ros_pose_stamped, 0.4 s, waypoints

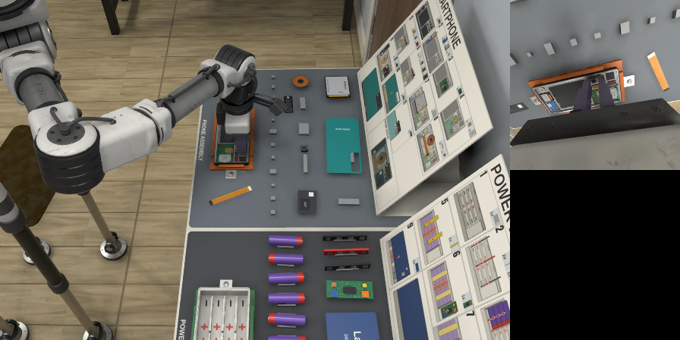R 642 -51 27, 0 -1 -100, -3 -100 1, 14. Base. Camera 705 -830 936, -3 61 -79, 100 0 -4
pose: {position: {x: 0.6420, y: -0.0506, z: 0.0265}, orientation: {x: 1.000, y: -0.016, z: 0.001, w: 0.005}}
gripper: {position: 0.0143}
base: {forward: 0.0000, left: 0.0000, turn_left: 0.000}

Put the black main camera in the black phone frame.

pose: {position: {x: 0.6581, y: -0.0504, z: 0.0392}, orientation: {x: 0.995, y: -0.100, z: -0.002, w: 0.003}}
gripper: {position: 0.0234}
base: {forward: 0.0001, left: 0.0000, turn_left: 0.000}
